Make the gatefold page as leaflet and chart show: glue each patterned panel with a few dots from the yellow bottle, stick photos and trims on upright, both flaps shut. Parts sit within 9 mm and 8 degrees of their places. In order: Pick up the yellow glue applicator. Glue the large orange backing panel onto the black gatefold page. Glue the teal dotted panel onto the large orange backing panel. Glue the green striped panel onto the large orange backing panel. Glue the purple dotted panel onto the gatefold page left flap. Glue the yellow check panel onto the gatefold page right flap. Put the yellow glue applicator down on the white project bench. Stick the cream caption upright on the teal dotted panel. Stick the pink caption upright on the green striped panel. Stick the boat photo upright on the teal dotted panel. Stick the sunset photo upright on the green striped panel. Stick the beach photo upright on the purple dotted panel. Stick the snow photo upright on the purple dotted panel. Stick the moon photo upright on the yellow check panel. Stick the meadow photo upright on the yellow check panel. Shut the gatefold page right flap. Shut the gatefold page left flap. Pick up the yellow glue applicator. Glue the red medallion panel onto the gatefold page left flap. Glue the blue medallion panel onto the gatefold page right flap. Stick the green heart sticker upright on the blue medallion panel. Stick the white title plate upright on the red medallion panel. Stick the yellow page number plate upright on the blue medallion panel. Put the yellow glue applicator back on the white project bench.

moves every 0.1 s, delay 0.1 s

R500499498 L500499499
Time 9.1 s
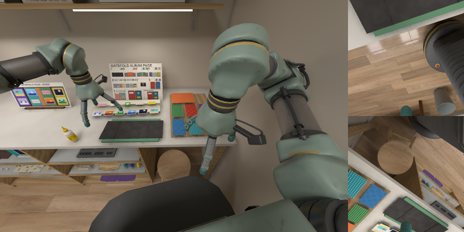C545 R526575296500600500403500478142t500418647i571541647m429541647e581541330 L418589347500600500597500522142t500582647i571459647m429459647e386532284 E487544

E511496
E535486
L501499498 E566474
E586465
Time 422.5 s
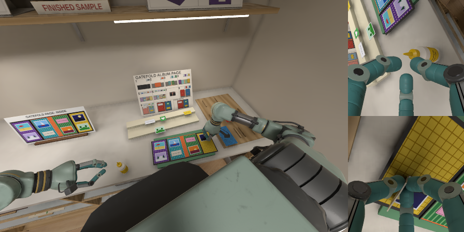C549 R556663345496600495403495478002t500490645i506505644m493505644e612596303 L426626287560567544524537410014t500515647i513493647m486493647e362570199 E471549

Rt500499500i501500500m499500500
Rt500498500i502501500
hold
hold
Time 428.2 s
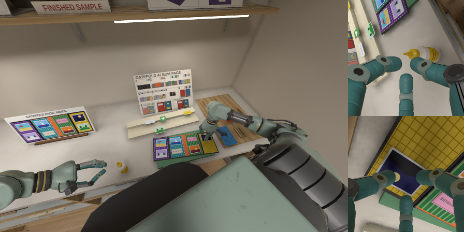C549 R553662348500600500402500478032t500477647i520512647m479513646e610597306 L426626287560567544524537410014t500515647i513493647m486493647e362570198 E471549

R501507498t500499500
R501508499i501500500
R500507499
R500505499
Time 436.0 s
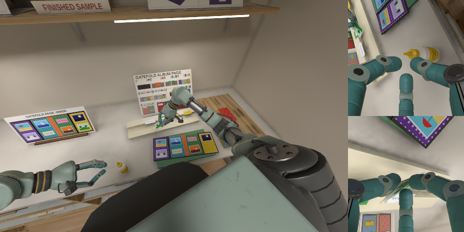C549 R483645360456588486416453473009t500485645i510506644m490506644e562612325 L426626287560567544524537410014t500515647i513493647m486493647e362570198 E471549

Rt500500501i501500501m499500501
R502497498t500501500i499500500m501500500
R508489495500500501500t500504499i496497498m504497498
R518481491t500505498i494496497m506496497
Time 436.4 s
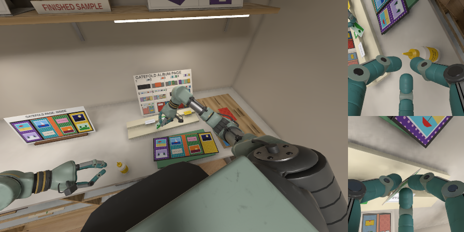C549 R483645360455588486416453473008t500486645i510506644m491505644e563611325 L426626287560567544524537410014t500515647i513493647m486493647e363570198 E471549

R536480485500502502500t500503499i496497498m504498498e538495492
R552484478499504504500t500503499i496498498m504498499e554497481
R563491473499504505500t500505498i494497497m506497497e566498470
R566494471499504505500t500507497i492496496m508496496e569494464
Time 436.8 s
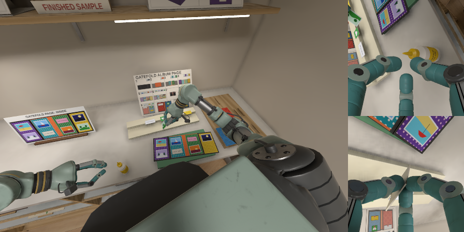C549 R497639354452587487417450476002t500489644i507504643m494503643e582610319 L426626287560567544525537410014t500515647i513493647m486493647e363570198 E471549

R567498470499504504500t500508496i490495494m510495494e566491459
R566500470498504504500t500509495i488493492m511494492e563488454
R565502471498504504500t500510494i487492491m513493491e559486449
R565503471498504505500t500511494i486492490m514492490e552486444
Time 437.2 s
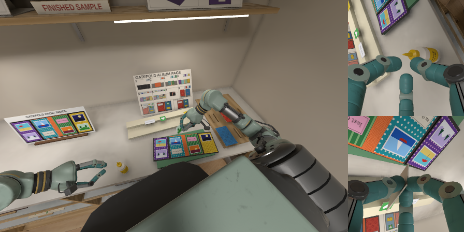C549 R523638343446583489419445482000t500490644i506503643m495503643e605606302 L426626287560567544524537410014t500515647i513493647m486493647e362570199 E471549

R565504470499504504500t500512494i485492490e544488439
R565506470499504504500e534492437
R561509472499503503500t500511494e524497440
R554514476498503503500t500511494m514492490e514502447
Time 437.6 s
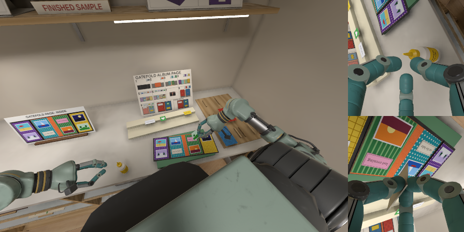C549 R543640334441580491421440486000t500491644i506503643m495503643e619603279 L425626287560567544524537410014t500515647i513493647m486493647e362571199 E471549

R539518482
R524520488499501501500
R511515494
hold
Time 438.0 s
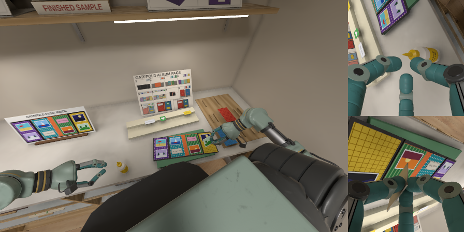C549 R557646328439579491422438488000t500491644i506503643m495503643e620605268 L425626288560567544524537410014t500515647i513493647m486493647e362571199 E471549

hold
hold
hold
R500507498500498498500t500508496i489494493m511494493
R500515498501497496500t500506497i491495495m508495495
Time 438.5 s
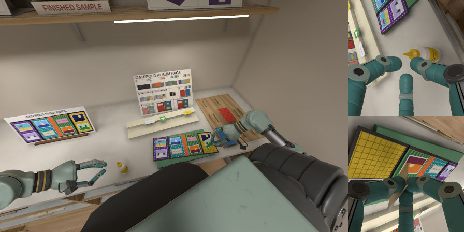C549 R557648328439579491422438488000t500491644i506503643m495503643e620605268 L425626287560567544524537410014t500515647i513493647m486493647e362571199 E471549

R500519498t500504498i493496497m506496497
R500517498501499497500i495497498m505497498
R502512499501499492500t500503499i496498498m504498498
R503508499502500484500t500503499m504498498e501497511
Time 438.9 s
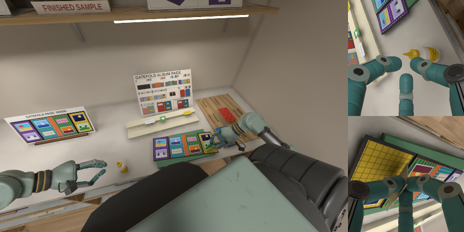C549 R557655327443582490420442486000t500490645i506503644m494503644e618607268 L425626287560567544524537410014t500515647i513493647m486493647e362571199 E471549

R504506500503500479500t500502499i497498498m503498498e503493516
R503507499503500477500m503499499e502492519
R502509500503500477500t500503499m503498499
R500510499503500478500
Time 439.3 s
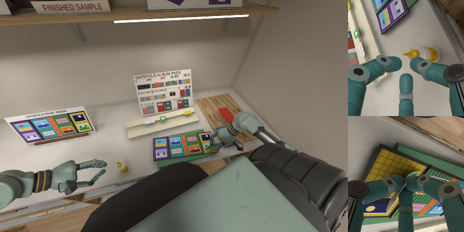C549 R559658327466594493408465484001t500489645i507503644m494503644e619605275 L425626287560567544524537410014t500515647i513493647m486493647e362570199 E471549

R498511499504500478500
R498511498503500479500i496498499
R498508499502500485500
R499504499501500493500t500503499i497499499m502499499
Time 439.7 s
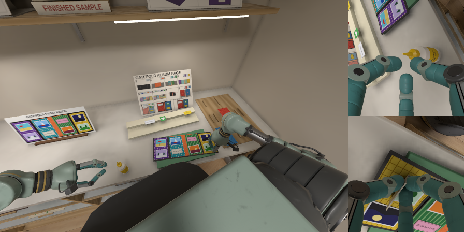C549 R559663327492600497402492483001t500489646i507504645m494503644e617603285 L425627287560567544524537410014t500515647i513493647m486493647e362571199 E471549

Rt500501500i499499499m501499500
R500501499t500499500i501500499m499500500
Rt500498500i502501499m498500500
hold
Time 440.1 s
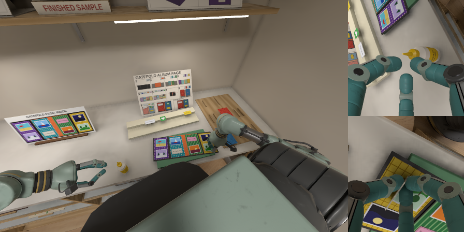C549 R559663328496600497402496483003t500487646i508504645m494504645e617603286 L425626287560567544524537410014t500515647i513493647m486493647e362571199 E471549

Rm499500500
hold
Rm499500500
hold
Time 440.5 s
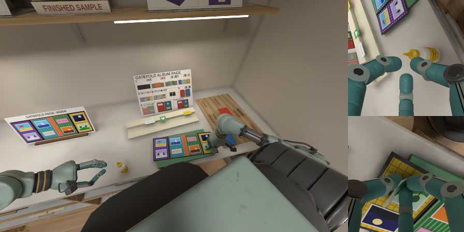C549 R559664328496600497402495483006t500486646i509505644m493504645e617603285 L425627287560567544524537410014t500515647i513493647m486493647e362571199 E471549

Rt500501499
hold
R499499499498500497500
R499500499497500493500
